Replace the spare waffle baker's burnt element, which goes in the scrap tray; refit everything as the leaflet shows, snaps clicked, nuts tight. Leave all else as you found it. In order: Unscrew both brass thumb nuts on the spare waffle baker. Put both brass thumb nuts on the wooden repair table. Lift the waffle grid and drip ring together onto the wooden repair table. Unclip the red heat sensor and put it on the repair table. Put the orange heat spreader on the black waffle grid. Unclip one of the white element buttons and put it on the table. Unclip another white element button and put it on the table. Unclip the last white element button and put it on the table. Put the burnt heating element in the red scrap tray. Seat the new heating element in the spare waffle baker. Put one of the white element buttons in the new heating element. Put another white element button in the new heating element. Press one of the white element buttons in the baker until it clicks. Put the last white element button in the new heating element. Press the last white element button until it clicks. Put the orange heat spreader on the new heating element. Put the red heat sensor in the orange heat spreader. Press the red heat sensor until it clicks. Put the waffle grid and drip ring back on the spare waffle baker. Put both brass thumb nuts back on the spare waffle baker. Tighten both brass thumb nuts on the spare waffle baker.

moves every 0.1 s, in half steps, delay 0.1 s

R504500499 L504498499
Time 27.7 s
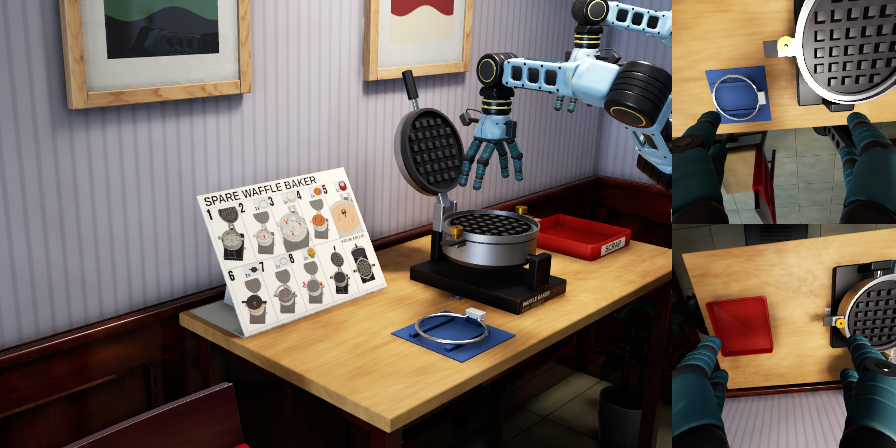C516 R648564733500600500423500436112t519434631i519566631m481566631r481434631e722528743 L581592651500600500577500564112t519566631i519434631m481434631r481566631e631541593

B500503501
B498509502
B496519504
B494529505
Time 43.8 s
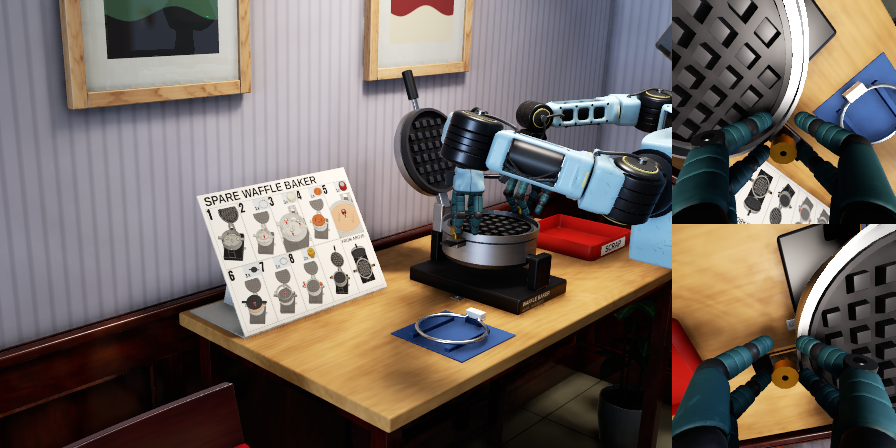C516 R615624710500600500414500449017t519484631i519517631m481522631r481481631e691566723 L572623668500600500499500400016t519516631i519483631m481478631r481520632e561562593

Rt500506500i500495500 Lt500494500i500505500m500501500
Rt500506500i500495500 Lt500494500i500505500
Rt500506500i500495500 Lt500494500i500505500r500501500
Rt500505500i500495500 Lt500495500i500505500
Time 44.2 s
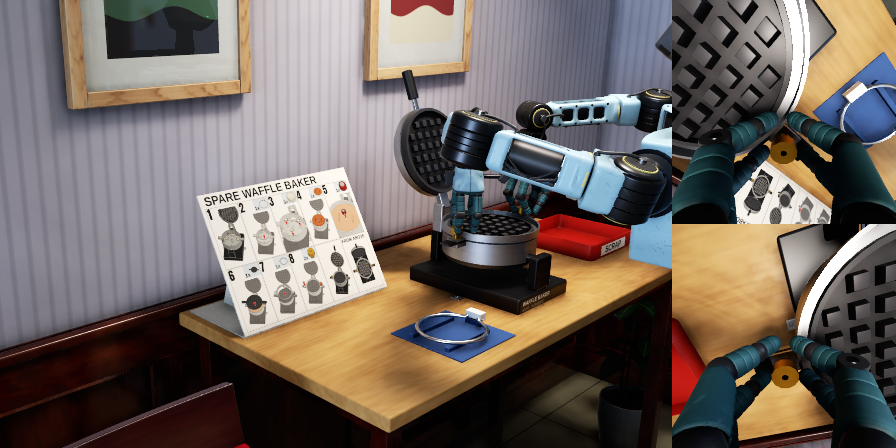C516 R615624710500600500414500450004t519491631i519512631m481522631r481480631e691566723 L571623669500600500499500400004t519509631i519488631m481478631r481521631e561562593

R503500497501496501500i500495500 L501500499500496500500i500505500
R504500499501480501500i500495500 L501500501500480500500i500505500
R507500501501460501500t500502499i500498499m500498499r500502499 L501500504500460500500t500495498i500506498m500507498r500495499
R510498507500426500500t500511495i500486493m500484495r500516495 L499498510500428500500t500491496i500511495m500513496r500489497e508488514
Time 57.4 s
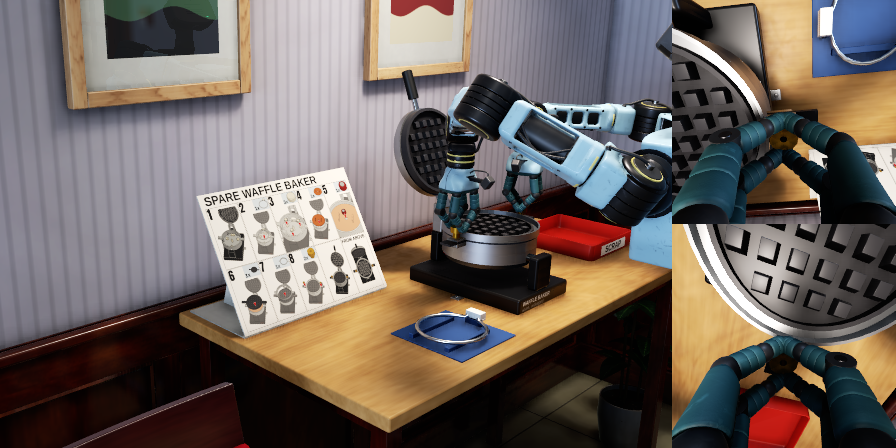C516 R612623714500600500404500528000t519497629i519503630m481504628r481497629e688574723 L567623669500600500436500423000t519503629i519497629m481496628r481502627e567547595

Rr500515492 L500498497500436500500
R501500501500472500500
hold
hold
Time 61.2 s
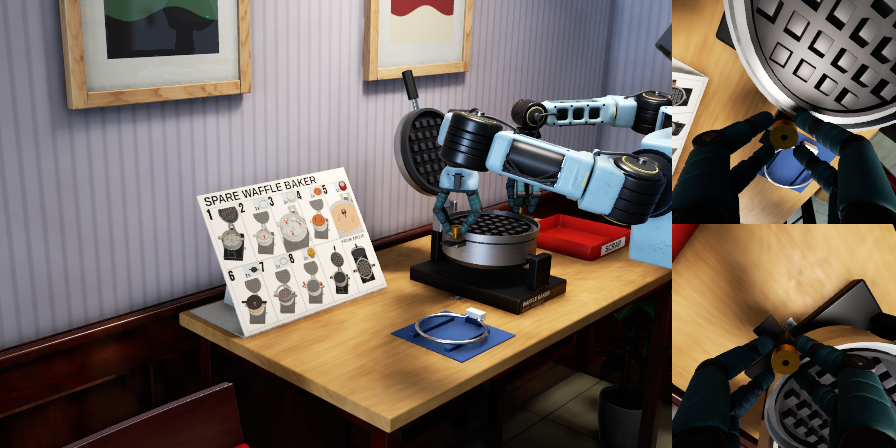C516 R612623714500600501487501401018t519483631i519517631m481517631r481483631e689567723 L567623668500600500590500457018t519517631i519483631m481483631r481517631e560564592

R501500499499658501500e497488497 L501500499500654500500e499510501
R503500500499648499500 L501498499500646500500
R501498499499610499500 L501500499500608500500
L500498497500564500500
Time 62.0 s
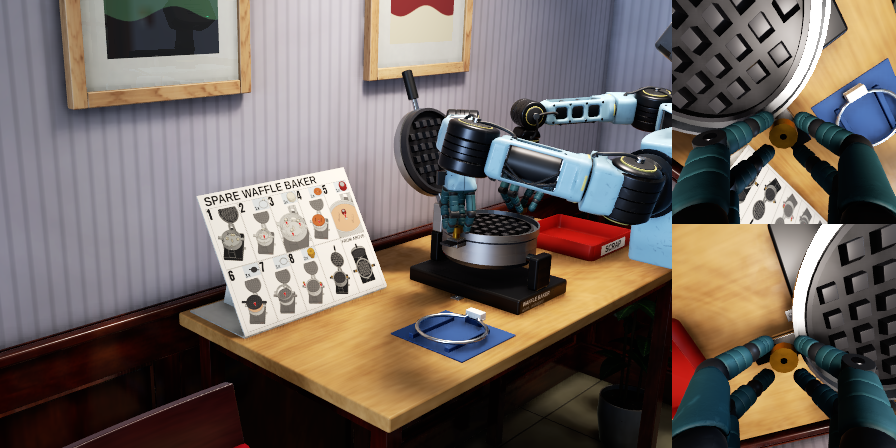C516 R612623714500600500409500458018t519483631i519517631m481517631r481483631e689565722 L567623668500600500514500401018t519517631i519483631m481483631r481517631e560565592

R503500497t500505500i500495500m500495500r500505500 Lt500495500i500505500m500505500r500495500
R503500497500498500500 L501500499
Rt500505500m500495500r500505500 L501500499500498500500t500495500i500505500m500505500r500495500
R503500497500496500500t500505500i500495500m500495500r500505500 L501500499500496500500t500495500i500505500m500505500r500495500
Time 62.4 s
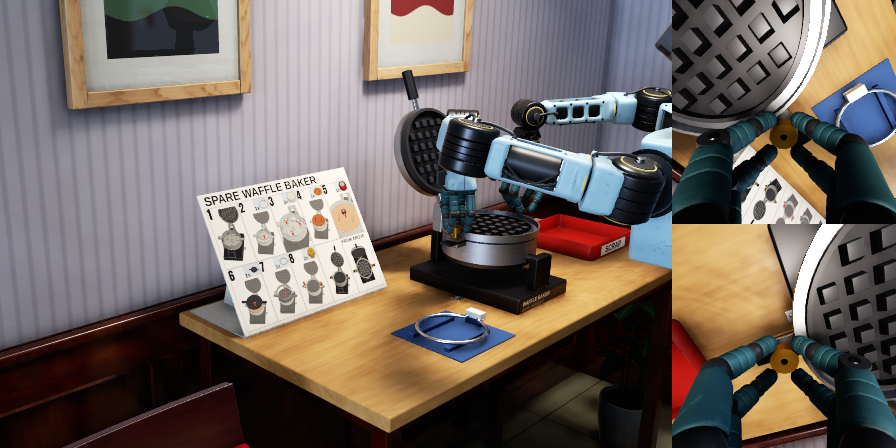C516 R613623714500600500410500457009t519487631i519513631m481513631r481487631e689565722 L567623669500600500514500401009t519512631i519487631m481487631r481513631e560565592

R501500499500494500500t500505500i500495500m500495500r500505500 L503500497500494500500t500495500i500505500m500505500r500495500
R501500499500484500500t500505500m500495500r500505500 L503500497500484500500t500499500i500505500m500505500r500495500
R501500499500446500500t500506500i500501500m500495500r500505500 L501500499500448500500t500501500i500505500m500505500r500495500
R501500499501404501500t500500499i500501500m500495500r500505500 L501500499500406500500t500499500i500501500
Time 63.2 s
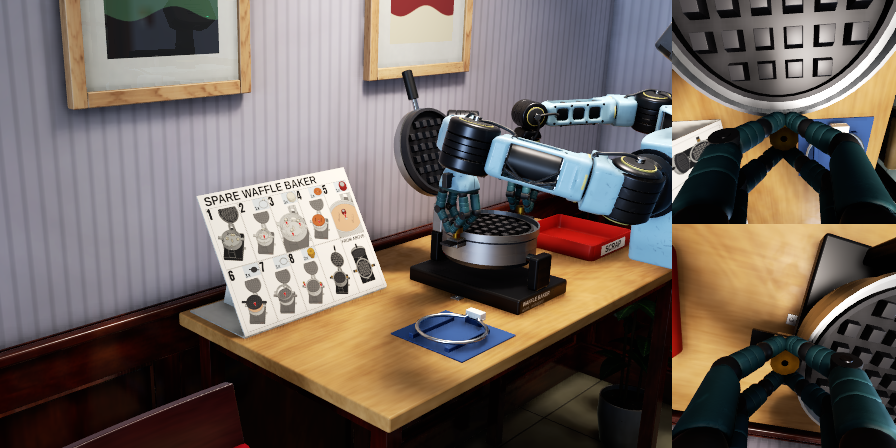C516 R613624714500600500467500406000t519496630i519507631m481505630r481494631e689567723 L567623669500600500580500440000t519507630i519495630m481494631r481505630e560564592

R501498499500344500500i500481490 L501498499500346500500
R503498497501344501500m500485492 L503498497501346501500
R503498497501344501500e497504500 L503498497501346501500e506484503
R503498497501344501500 L503498497501346501500
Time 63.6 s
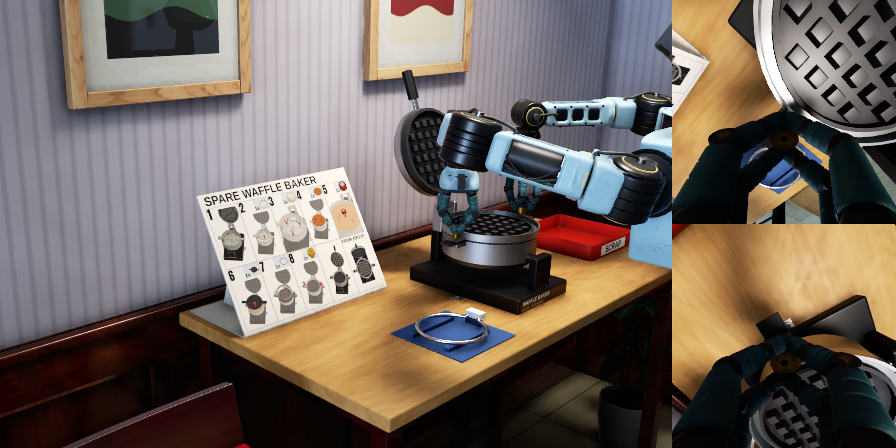C516 R612624714500600500547500412000t519496630i519507631m481503629r481496630e689569723 L567623669500600500599500517000t519506630i519495630m481494631r481505630e560562592

R504498499503344500500 L501498499500346500500
R504498499503342500500 L501498499500348500500
R503498500503342500500 L501498499500348500500e507484504
R503498500500342500500 L501498499500346500500
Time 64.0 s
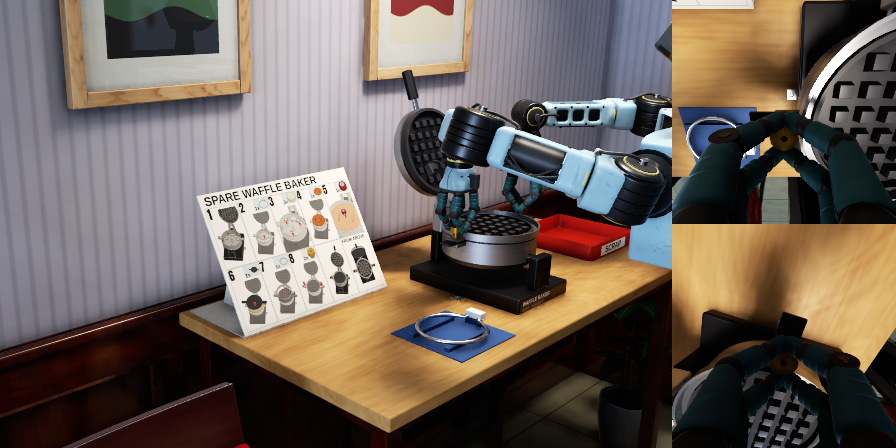C516 R613623714500600500597500475000t520499629i519505630m481502629r481495630e689570723 L567623669500600500556500583000t519506630i519495630m481494631r481505630e561560592

R501498501500344500500 L501498499500346500500
R503498500500344500500 L501498499500346500500
R501498499501344501500e497502500 L501498499500346500500e508480506
R501498499501344501500 L501498499500346500500
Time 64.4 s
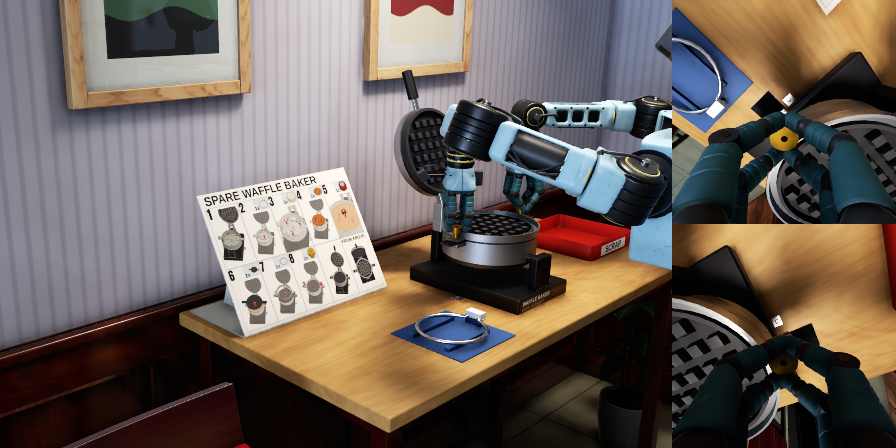C516 R613623714500600500584500555000t520499628i519506630m481502629r481495630e689571723 L567623669500600500478500598000t519506630i519495630m481494631r481505630e562557593

R501498499501344501500 L501498499500346500500
R501498499500344500500 L501498499500346500500
R501498499500342500500 L501498499500346500500
R501498499500342500500 L501498499500346500500e513478507
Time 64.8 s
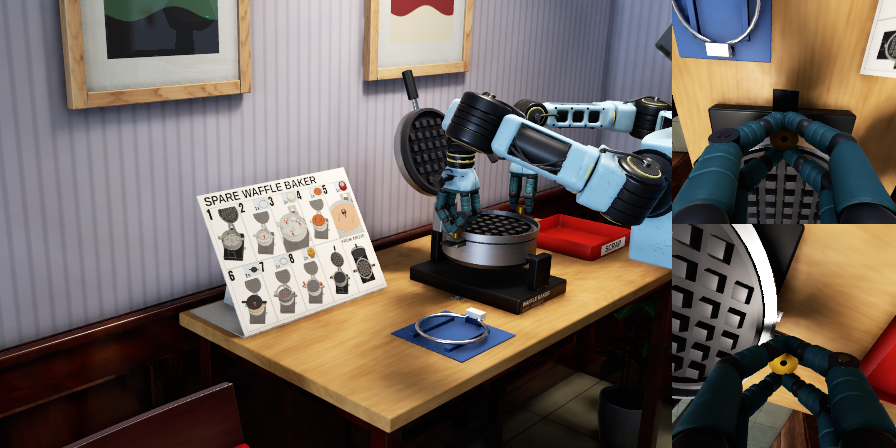C516 R613623714500600500517500599000t520499628i519506630m481502629r481494630e689572723 L567623669500600500414500551000t519506630i519495630m481494631r481505630e563554593

R501498499501342501500 L501498499500346500500
R501498499501344501500 L501498499500346500500
R501498499500344500500e500502500 L501498499500346500500
R501498499500344500500 L500498497500346500500
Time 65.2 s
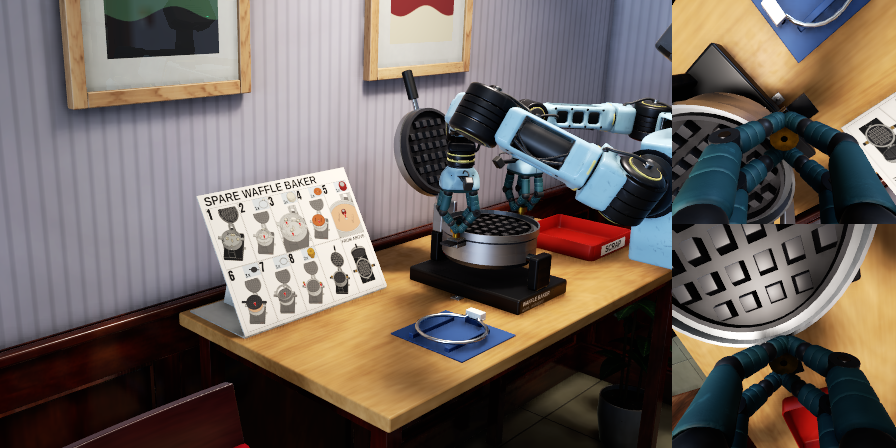C516 R612623714500600500438500579000t520499628i519506630m481502629r481494630e689573723 L567623669500600500404500473000t519506630i519495630m481494631r481505630e565550594

R501500499500344500500 L500498497500346500500
R501500499500350500500 L500498497500354500500
R501500499500390500500 L501498499500392500500
R501500499500434500500 L500498497500436500500
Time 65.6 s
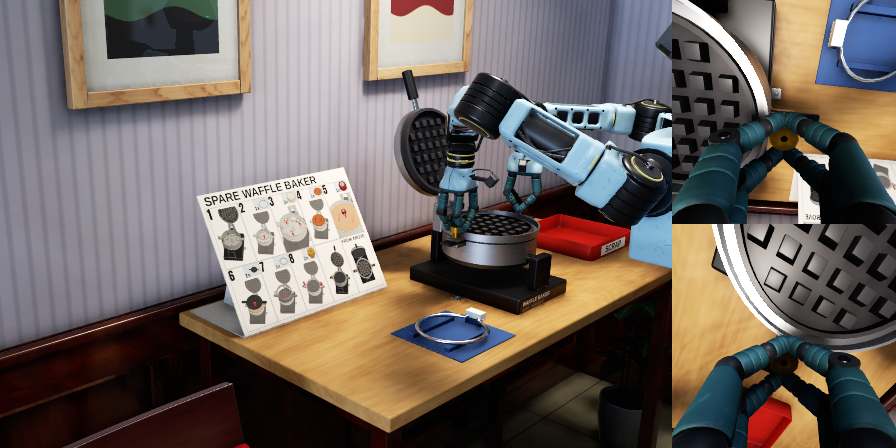C516 R612623714500600500401500513000t520500628i519506630m481502629r481494630e689573724 L567623669500600500449500414000t519506630i519495630m481494631r481505630e567547595

hold
Rt499504499i500488494m500492495r500512494
Ri500487494m500491495r500513494
Rt499505498i500485493m500489494r500515493
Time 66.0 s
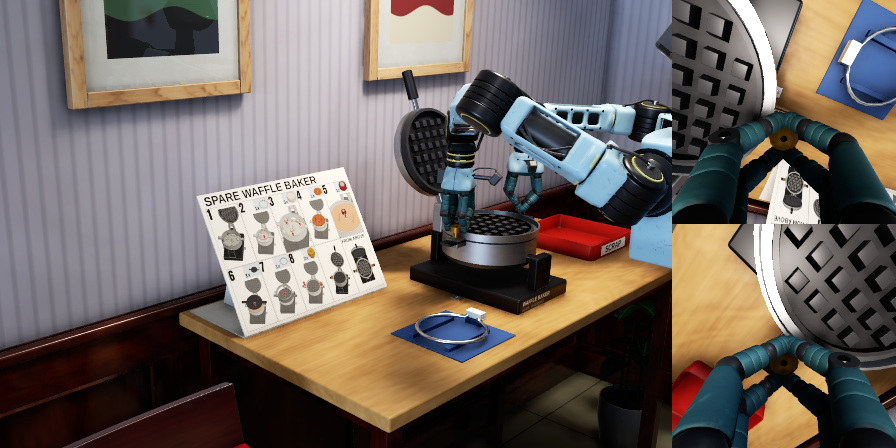C516 R612623714500600500400500500000t520500629i519506630m481502629r481495630e689574724 L567623669500600500460500408000t519506630i519495630m481494631r481505630e568546595

Rt499503498i500488494m500491496r500511495 Lm500518490
R501498499t499499499i500494496m500497497r500506496 Lt500494496i500510494m500511493r500490494
R501498499500502500500t499490501i500504499m500507500r500495499 L501498499t500504499i500498499m500499498r500502499
Rt499485502i500511501m500514502r500488501 L503498497500502500500t500510501i500489501m500490500r500511501
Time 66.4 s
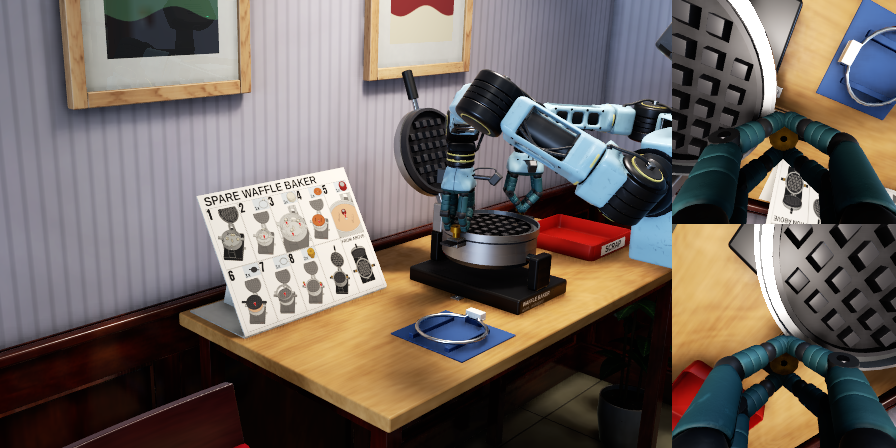C516 R612623714500600500400500501000t519497629i519506630m481503629r481495629e689574724 L567623669500600500460500408000t519507630i519494630m481493630r481505630e568546595

R501496499500504500500t499484503i500512502m500515503r500487502 L503496497501504501500t500510501i500489501m500490500r500512501
R503496497501506501500t499487502i500512502m500514503r500487502 L503496497501506501500i500488501m500491501r500511501
R501496499500516500500t500495501i500506501m500507501r500495501 L501498499500516500500i500493501
R501498499500554500500t500499500i500502500m500502500 L501498499500552500500i500498500r500502500
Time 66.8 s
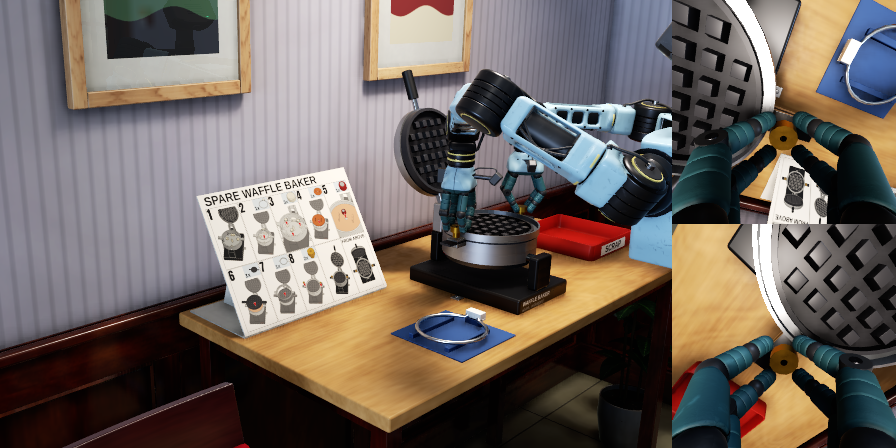C516 R613623714500600500400500504021t518481631i519518632m481518632r481482631e689574724 L567622668499600500457500410017t519516631i519483631m481484631r481517631e568546594

R501498499500596500500t500502500r500501500 L501498499500594500500
R501500499500630500500m500499500e499492499 L501498499500628500500i500501500
R501498499500646500500i500499500m500499500 L501498499500644500500e490522499
R503498497500654500500 L501500499500650500500
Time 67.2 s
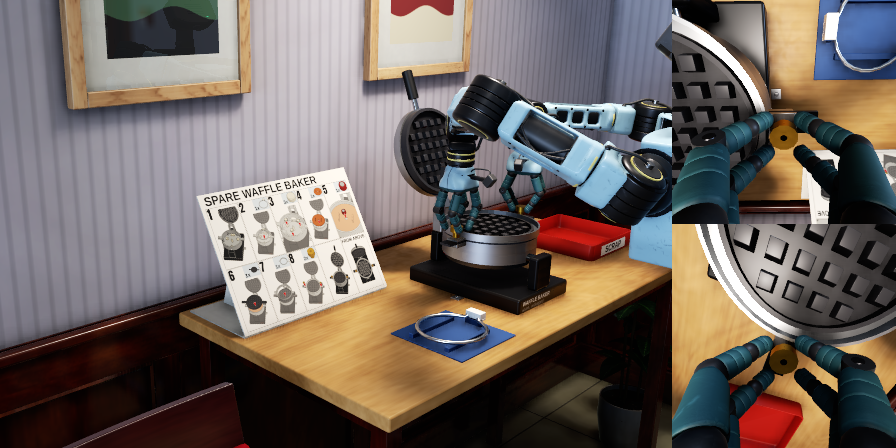C516 R612623714500600500418500557019t518483631i519518631m481518631r481483631e689573723 L567622669500600500416500446018t519517631i519483631m481483631r481517631e566549594

R503498497500656500500 L501498499500652500500
R503498497500656500500 L501500499499654501500
R501500499500656500500 L501500499500654500500
R501500499500656500500e499492499 L501500499500654500500
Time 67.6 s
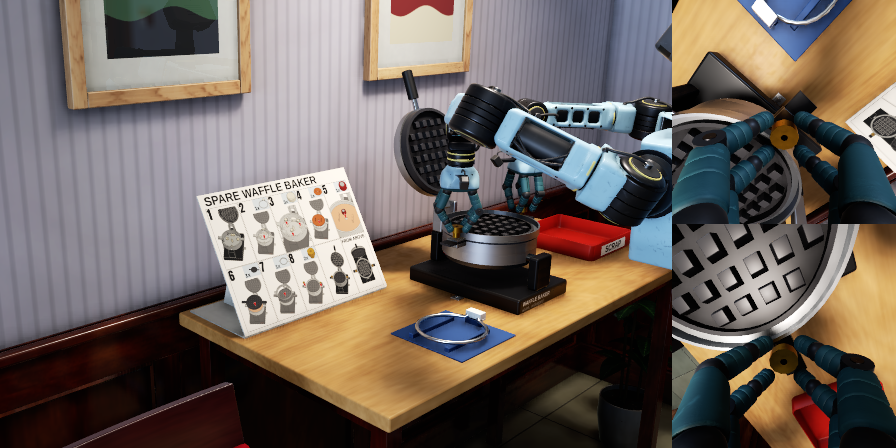C516 R613623714500600500486500599018t518483631i519517631m481517631r481483631e689572723 L567622669500600500403500524017t519517631i519483631m481483631r481517631e564553593

R501500499500656500500 L501498499500654500500
R501498499500656500500 L503498497500654500500
R501498499500656500500 L501498499501654501500e494514500
R501498499500656500500 L503500497500654500500
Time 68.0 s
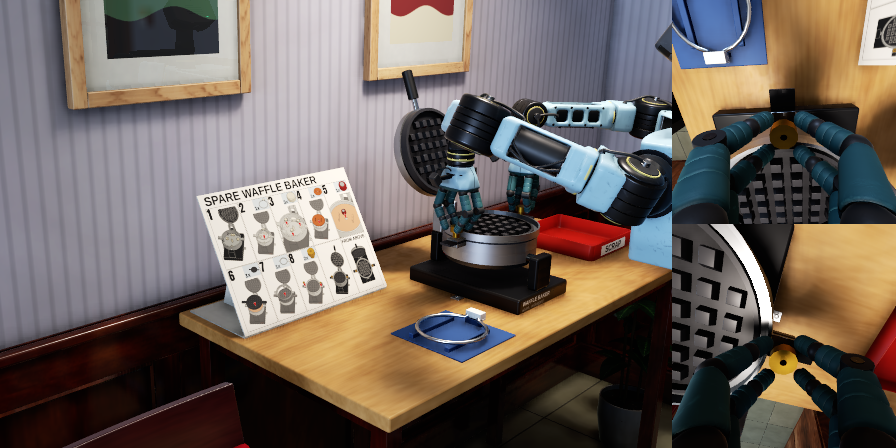C516 R613623714500600500563500578018t518483631i519517631m481517631r481483631e689571723 L567622669500600500451500587017t519517631i519483631m481483631r481517631e563556593

R501498499500656500500 L501500499501654501500
R501498499500656500500 L501500499500652500500
R501498499500656500500e501490499 L501498499500652500500
R500500497500656500500 L500498497500652500500
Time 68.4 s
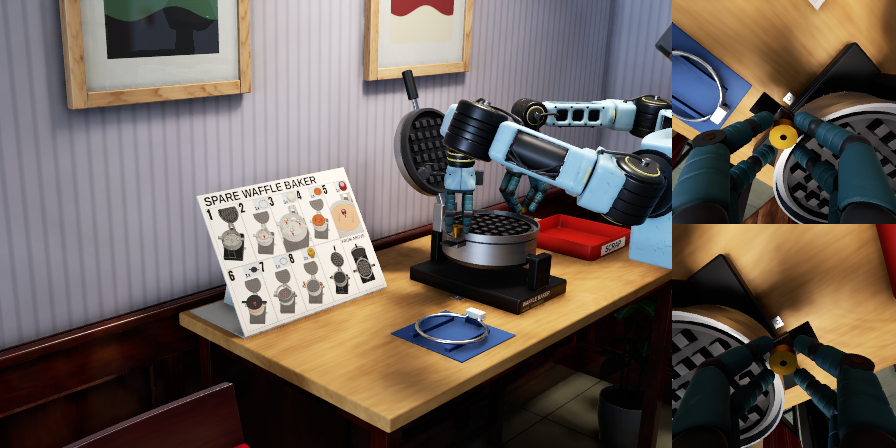C516 R613623714500600500600500506018t518483631i519517631m481517631r481483631e689570723 L567622669500600500529500596017t519517631i519483631m481483631r481517631e562559593

R501500496500656500500 L500498497500654500500
R500500497500656500500 L500500497500654500500
R501498499500656500500 L501500499500654500500e497512500
R501498499500656500500 L501500499500654500500
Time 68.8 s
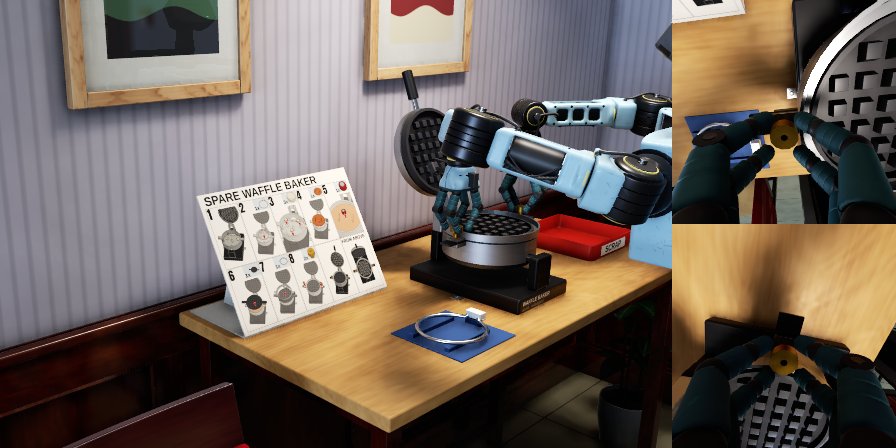C516 R612623714500600500572500431018t518483631i519517631m481517631r481483631e689569723 L567622669500600500589500545017t519517631i519483631m481483631r481517631e561561592

R501498499500656500500 L501498499500654500500
R503498497500658500500e497488497 L503498497500654500500
R501498499499658501500 L503498497500654500500
R501498499499656501500 L501500499500654500500
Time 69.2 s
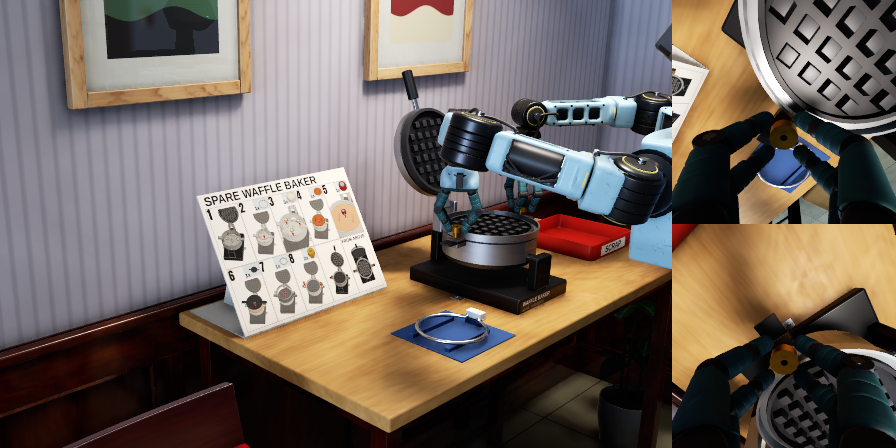C516 R612623714500600500498500400018t518483631i519517631m481517631r481483631e689567723 L567622669500600500594500466017t519517631i519483631m481483631r481517631e560563592

R501500499499656501500 L501500499500654500500
R501500499499656499500 L501500499500652500500e499510504
R501500499499648499500 L501498499500646500500
R501498499500610500500 L501500499500608500500
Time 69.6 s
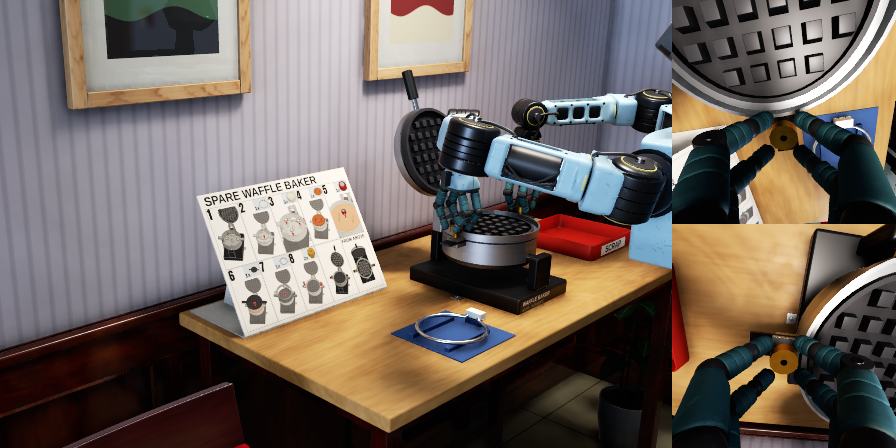C516 R612623714500600500425500434018t518483631i519517631m481517631r481483631e689566722 L567622669500600500540500408017t519517631i519483631m481483631r481517631e560565592

R501498499500566500500 L501500499500564500500
hold
L501498499
hold
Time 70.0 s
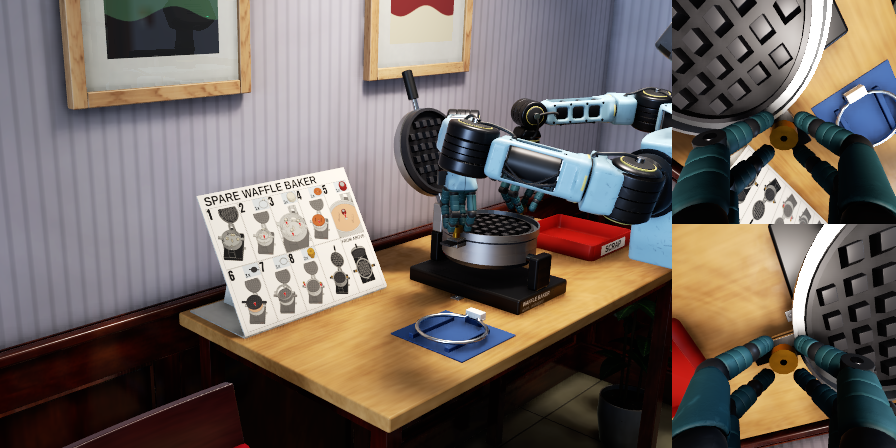C516 R612623714500600500409500457018t518483631i519517631m481517631r481483631e689566722 L567623669500600500514500401017t519517631i519483631m481483631r481517631e560566592

hold
Rt500506500i500494500m500494500r500506500 Lt500496500i500505500m500504500r500496500
R503500497500498500500 L501498499500498500500
R504500499500496500500t500506500i500494500 Lt500496500m500504500r500496500
Rt500506500i500494500m500494500r500506500 L501498499500496500500t500496500i500505500m500504500r500496500
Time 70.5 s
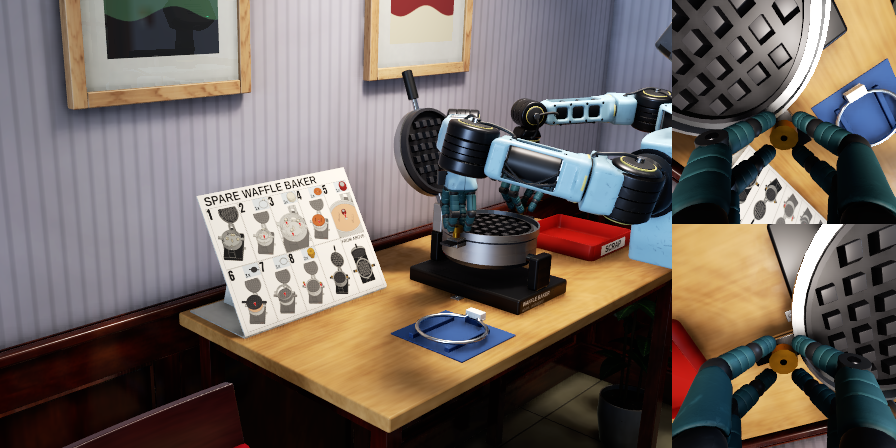C516 R612623714500600500410500457009t518488631i519513631m481513631r481487631e689566722 L567622669500600500514500401011t519513631i519487631m481486631r481515631e560565592

R503500500500494500500t500506500i500494500m500494500r500506500 L501500499500494500500t500496500i500505500m500504500r500496500
R501500499500484500500t500506500i500494500m500494500 L501500499500484500500t500496500m500504500r500496500
R501500499500446500500t500503499i500496499m500498499 L501500499500448500500t500496500i500505500m500504500r500496500
R501500499501404501500t500505497i500492496m500492496r500508496e500502500 L501498499500406500500t500496500i500505500m500504500r500496500
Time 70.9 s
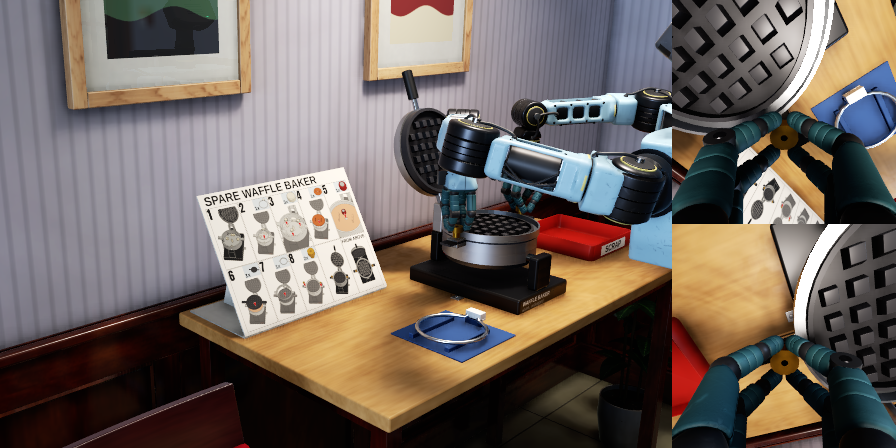C516 R613623714500600500412500453000t518493632i519508632m481508632r481491632e689566722 L567622669500600500519500402002t519509631i519491631m481490631r481510631e560565592

R501500499501370501500t500509495i500485492m500486492r500514492 L501498499500372500500t500496500m500505500r500496500
R501498499501352501500t500514493i500479488m500480489r500521489 L500498497500356500500m500505500r500496500e504486501
R501496499500346500500i500481490m500482491r500518491 L503498497501350501500t500497499i500505498m500504498r500497499
R503496497500344500500 L503500497501348501500t500493496i500512494m500511494r500489494
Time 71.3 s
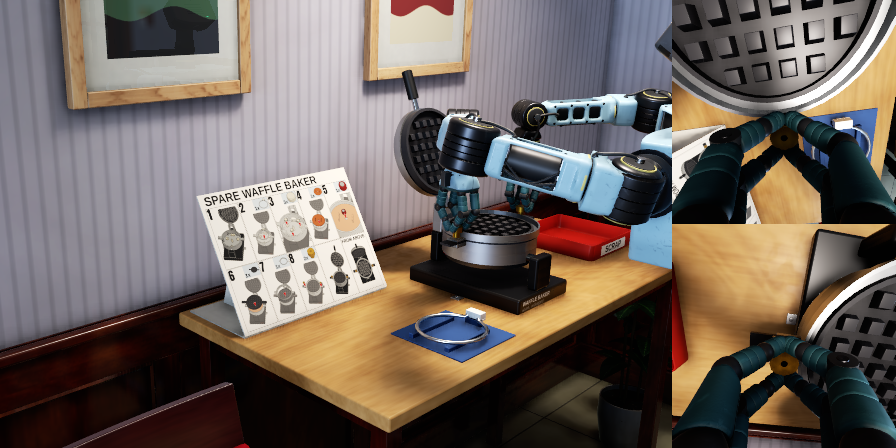C516 R612624714500600500459500409000t519498629i519504630m481503629r481497629e689567723 L567622669500600500573500432000t519507632i519494632m481493632r481507631e560564592

R503496497500344500500 L503500497500346500500t500488493i500518489m500517490r500483490
R503496497501344501500t499508496 L501498499500346500500i500519489m500518490r500483490
R504498499501344501500 L501498499500346500500t499488494r500483491e506486506
R504498499501344501500r500517490 L503498497501346501500
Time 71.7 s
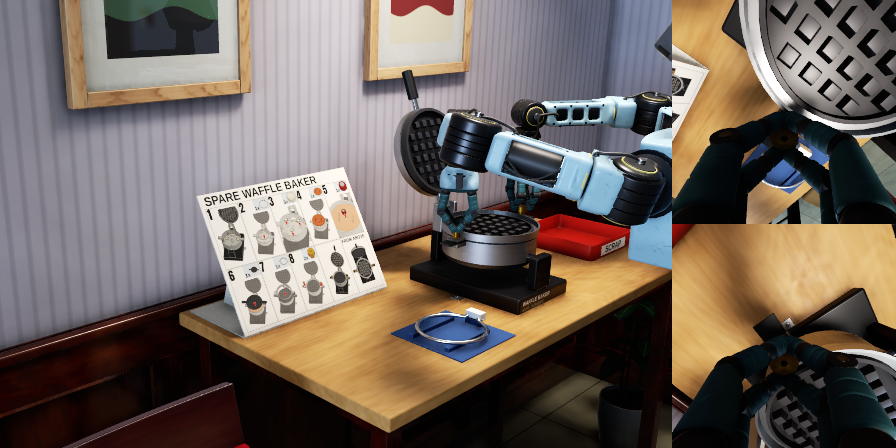C516 R612623714500600500539500408000t520499629i519505631m481502629r481496631e689569723 L567623669500600500600500506000t519506630i519495630m481494630r481505630e561562592

R503498500503344500500e497504500 L503498497501346501500
R503498500503342500500 L503498497500346500500
R501498499503342500500 L501498499500346500500
R501498499500342500500 L501498499500346500500
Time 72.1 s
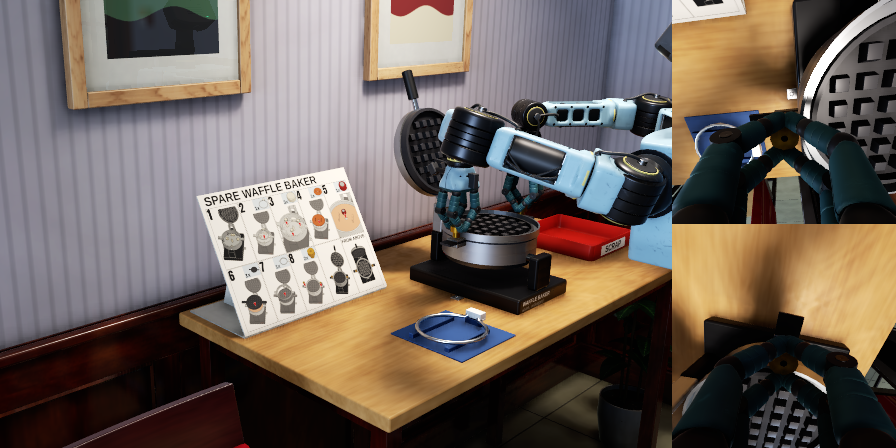C516 R613623714500600500594500466000t520499629i519505631m481502629r481495630e689570723 L567623669500600500564500577000t519506630i519495630m481494630r481505630e561560592

R501498499500344500500 L501498499500346500500e508482506
R503498500500344500500i500481489 L501498499500346500500
R501498499501344501500e500502500 L501498499500346500500
R501498499501344501500 L501498499500346500500
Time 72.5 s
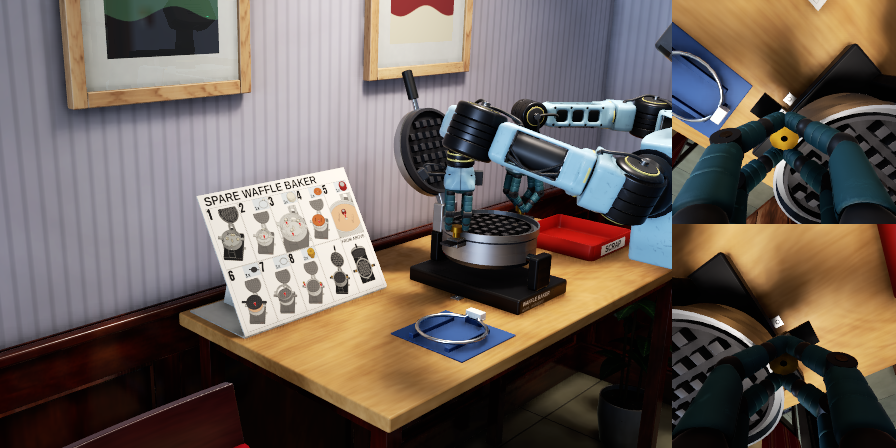C516 R613623714500600500589500546000t520499629i519505631m481502629r481495630e689571723 L567623669500600500488500599000t519506630i519495630m481494630r481505630e562557593

R501498499500342500500 L501498499500346500500
R501498499500342500500 L501498499501346501500
R501498499500342500500 L501498499500346500500e511478506
R501498499500344500500 L501498499500346500500
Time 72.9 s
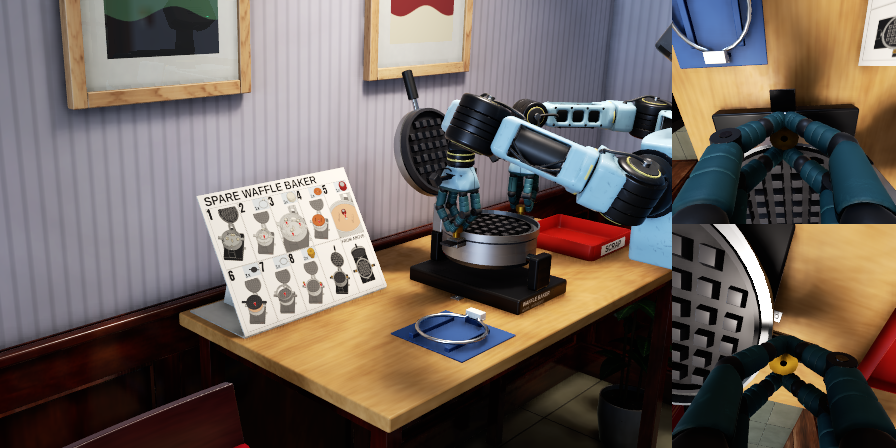C516 R613623714500600500525500597000t520499629i519505631m481502629r481495630e689572723 L567623669500600500420500560000t519506630i519495630m481494630r481505630e563554593

R503498497501344501500 L501498499500346500500
R503498497500344500500 L501498499500346500500
R503498497500344500500 L501498499500348500500
R501498499500342500500e500502500 L501498499500348500500
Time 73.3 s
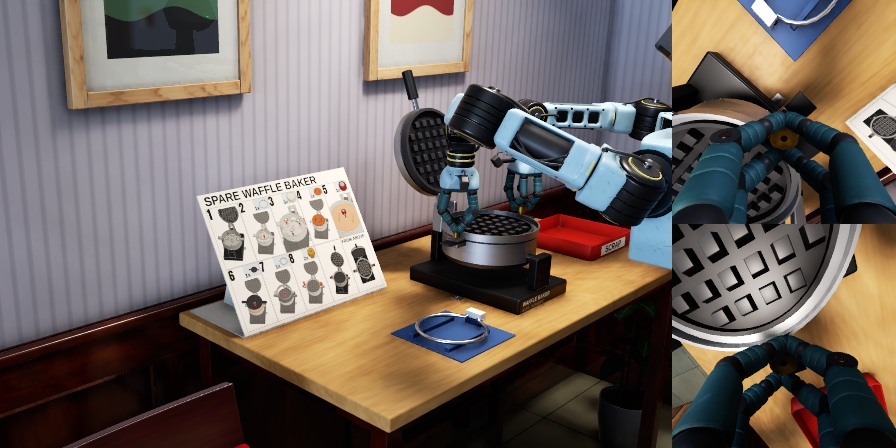C516 R613623714500600500446500584000t520499629i519505631m481502629r481495630e689573723 L567623669500600500402500483000t519506630i519495630m481494630r481505630e565551594

R501498499500342500500 L501498499500346500500
R501498499500350500500 L500498497500354500500
R503498497500390500500t499508496 L500498497500390500500
R503498497500434500500
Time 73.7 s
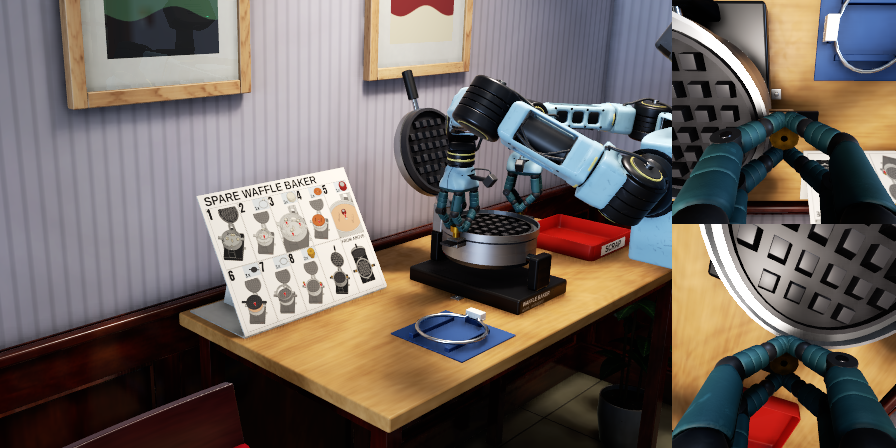C516 R612623714500600500402500519000t520499629i519505631m481502629r481495630e689573723 L567622669500600500443500418000t519506630i519495630m481494630r481505630e567547595

hold
hold
hold
hold
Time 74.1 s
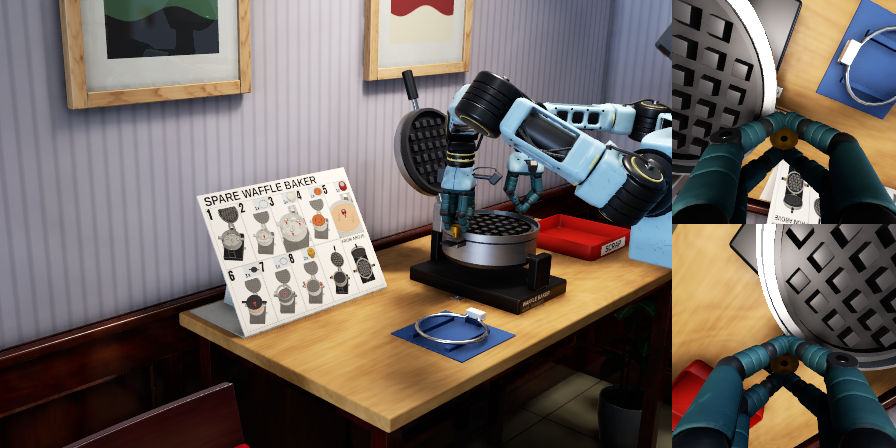C516 R613623714500600500400500499000t520499629i519506631m481502629r481496630e689573724 L567622669500600500460500408000t519506630i519495630m481494630r481505630e567547595

Rr500516491 Lt500491496i500512493m500513493r500488494
R501498499500502500500t499500499i500489494m500494496r500508495 Lt500498499i500503498m500504498r500498499
Rt499487501i500506498m500510500r500492499 Lt500507501i500492501m500493501r500508501
R501498499500504500500t499478502i500518500m500521502r500481501 L503498497501502501500t500518501i500481501m500482501r500519501
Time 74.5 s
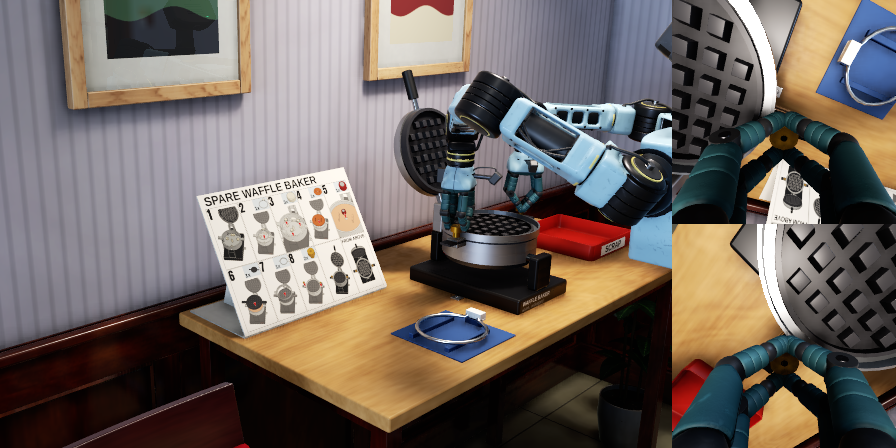C516 R612623714500600500400500499000t519497629i519505630m481503629r481496629e689573724 L567622669500600500460500408000t519507630i519494630m481492631r481506630e567547594

R503498497501520501500t499476502i500521501m500523502r500478502 L503500497501518501500i500481501
R501498499501542501500t500483501i500520501m500522502r500481502 L501500499500542500500i500481500m500486500r500515501e500504503
R501500499500578500500t500494500i500508500m500509500r500491500 L501500499500576500500i500492499r500507500
R501500499500608500500i500502500m500502500r500498500 L501500499500608500500i500498500m500498500
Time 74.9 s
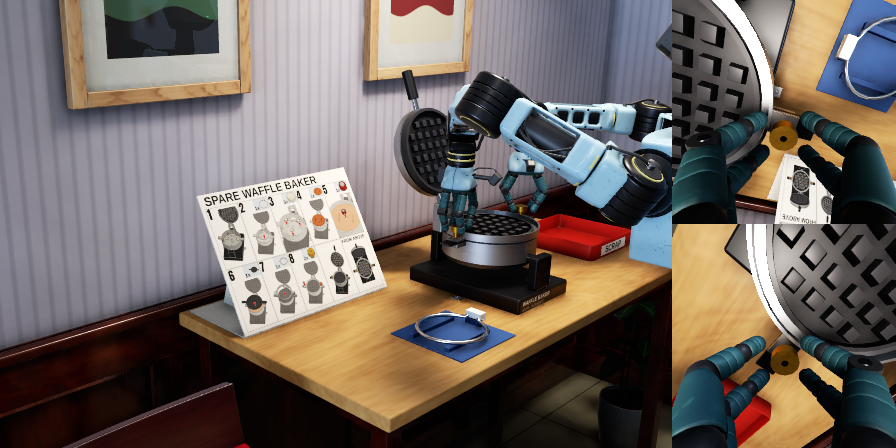C516 R613623714500600500401500517036t519474631i519526631m481526631r481475631e689573724 L567622669500600500445500417034t519524631i519474631m481476631r481524631e567547594

R501500499500630500500 L501498499500628500500
R501498499500642500500t500501500e499492499 L501498499500638500500
R501498499500646500500i500499500 L501500499500642500500i500501500
R501498499500648500500 L501498499500644500500
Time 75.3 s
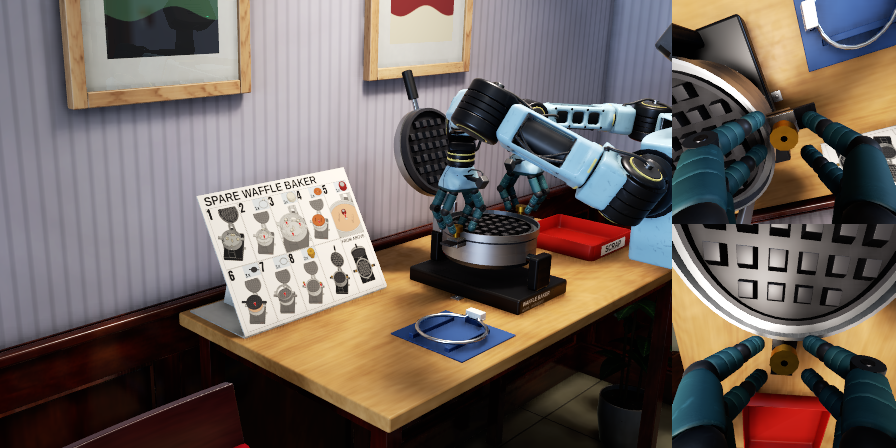C516 R613623714500600500436500577034t519475631i519525631m481525631r481475631e689573723 L567622669500600500404500471033t519524631i519475631m481476631r481525631e565551593

R501498499500646500500 L501500499500644500500
R501498499500646500500 L501498499499644501500e492518500
R503498497499646501500 L501500499499644501500
R503498497499648501500 L501498499500644500500
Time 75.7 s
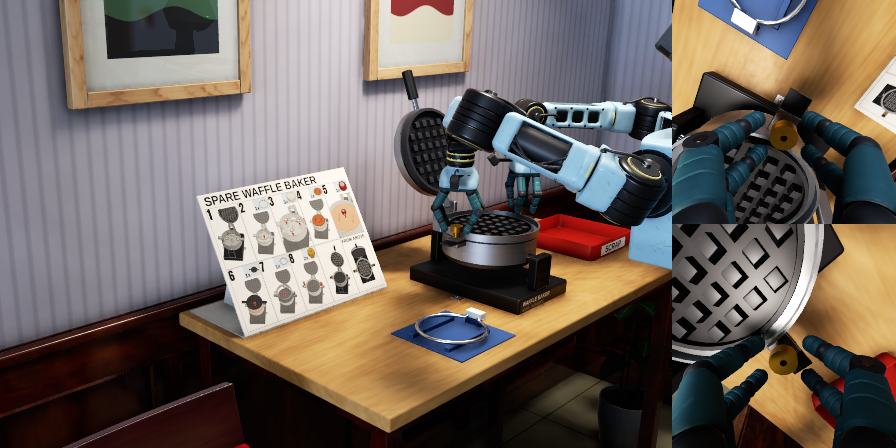C516 R613623714500600500508500600033t519475631i519525631m481525631r481476631e689572723 L567622669500600500411500546033t519524631i519475631m481476631r481525631e564554593

R503500497500648500500 L501500499500644500500
R501500499500648500500e494490497 L501498499500644500500
R500500497500646500500 L503500497500646500500e494516500
R501498499500646500500 L501500499500646500500
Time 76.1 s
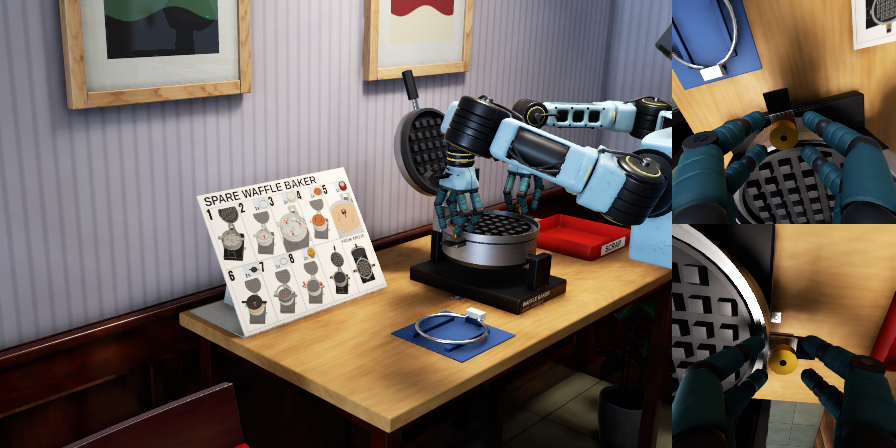C516 R613623714500600500576500565033t519475631i519525631m481525631r481476631e689571723 L567622669500600500467500595033t519524631i519475631m481476631r481525631e562557593

R501498499500646500500 L503498497500646500500
R501498499500648500500 L500498497500644500500
R501500499500648500500 L501498499500644500500
R501498499500648500500 L500500497500644500500
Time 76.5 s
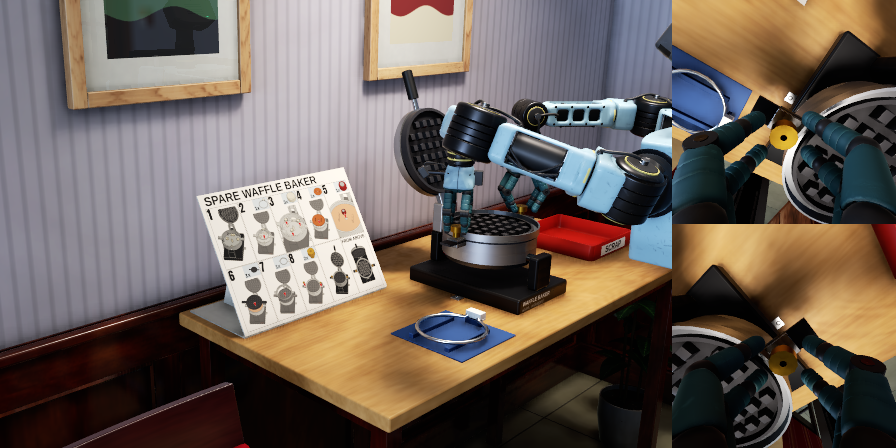C516 R613623714500600500600500493033t519475631i519525631m481525631r481476631e689570723 L567622669500600500542501591033t519524631i519475631m481476631r481525631e561559593

R503498500500648500500 L500500500500644500500e497512503
R507498501500648500500 L501500504500644500500
R510498501500646500500 L501498507500644500500
R513500499500646500500 L504498510500644500500
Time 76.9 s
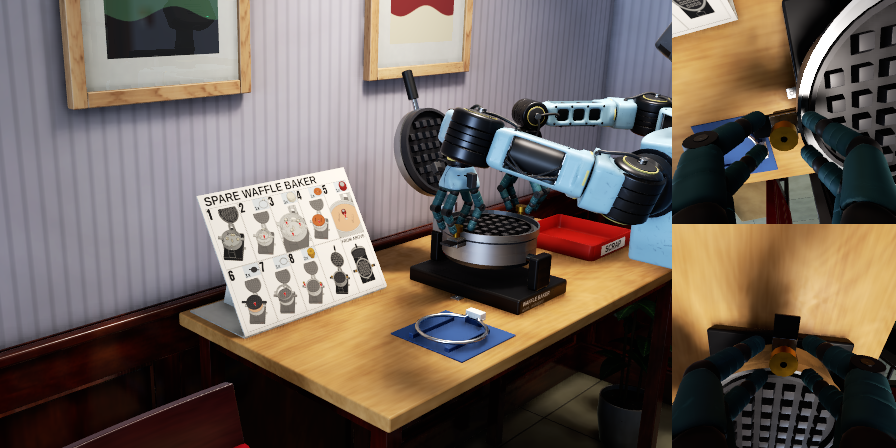C516 R613623714500600500565500424033t519475631i519525631m481525631r481476631e690569723 L567622669499600500593501536033t519524631i519475631m481476631r481525631e561561593

R513500496500646500500e508490500 L507500507500644500500
R513500493499648501500e508490500 L511500506500644500500
R511498489499648501500e504486499 L514500503500646500500
R509498486497648500500 L517500500500646500500
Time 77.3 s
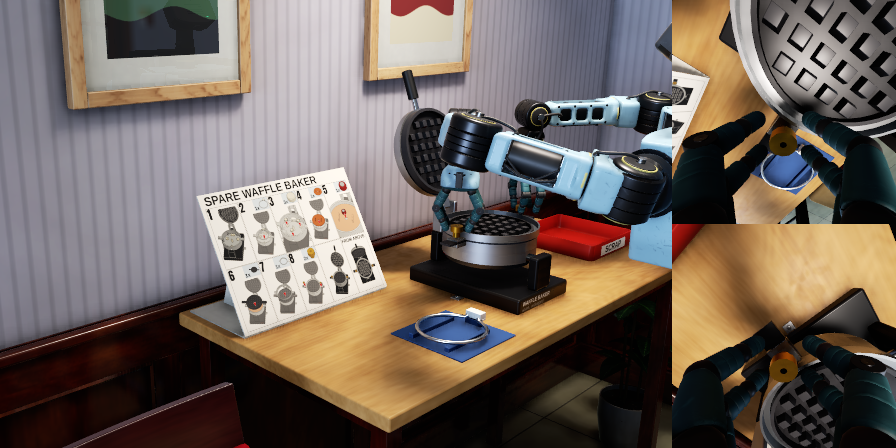C516 R615623714499600501494501400033t519475631i519525631m481525631r481476631e691567723 L568622671499600500592501462033t519524631i519475631m481476631r481525631e561564594

R504498482497646500500 L518500496500644500500
R500498480499642499500 L518500493499640499500e499506499
R499498479500624500500 L516500490499620499500
R499500482500598500500 L514498492500596500500
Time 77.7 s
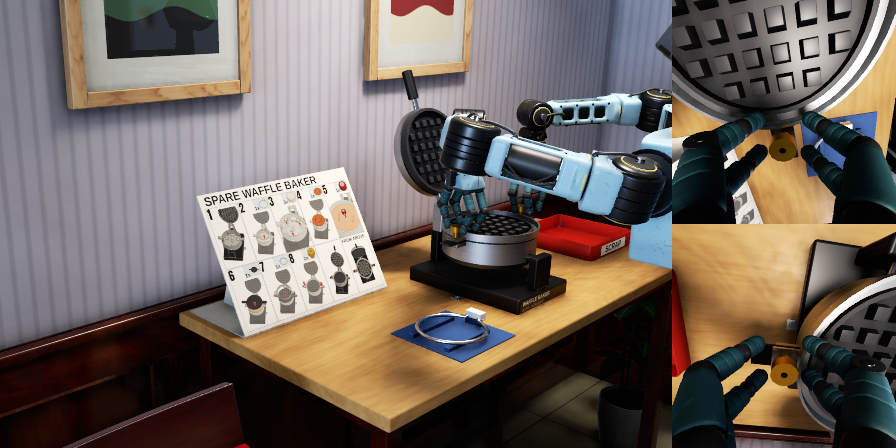C516 R615623711500600500427500431033t519475631i519525631m481525631r481476631e691566723 L571623670500600500542500409033t519524631i519475631m481476631r481525631e560565594

R502500487500562500500 L510498493500560500500
L507498496500532500500
hold
hold
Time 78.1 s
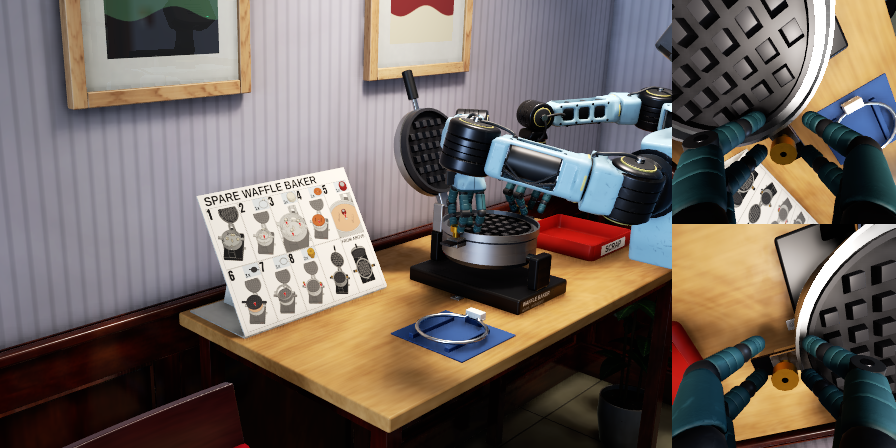C516 R615623710500600500412500453033t519475631i519525631m481525631r481476631e691565723 L572623669500600500517500401033t519524631i519475631m481476631r481525631e560565593

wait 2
R499498499t500504500i500495500m500495500r500505500 L501500499t500494500i500505500m500506500r500495500
hold
Rt500504500i500495500m500495500 Li500505500m500506500
R500500497500502500500t500504500i500495500m500495500r500505500 Lt500494500i500505500m500501500r500495500
